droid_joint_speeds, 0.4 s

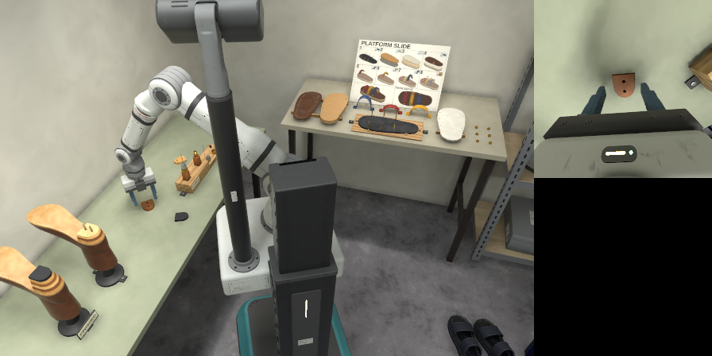R joints -58 49 95 1 36 40, 362 489 36, 0 0 -100, 31 -95 -1, 63. Torso joints 516. Base. Camera -762 141 1037, 75 -8 -66, -15 -99 -5

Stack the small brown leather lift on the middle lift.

[0.01, 0.03, -0.01, 0.01, -0.02, 0.00, 0.42, 0.000, 0.000, 0.000, 0.000]
